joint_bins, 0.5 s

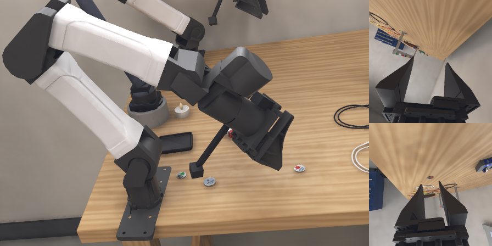R joints 2 -30 150 21 72 -22, 305 -257 47, 58 32 -75, -50 87 -1, 38. L joints -36 -45 147 34 46 -21, 285 330 122, 81 -27 -52, 18 96 -22, 75. Camera 352 -939 573, -23 82 -52, 97 16 -19

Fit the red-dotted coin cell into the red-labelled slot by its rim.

147 168 114 93 145 150 129 128 128 128 128 128 128 255
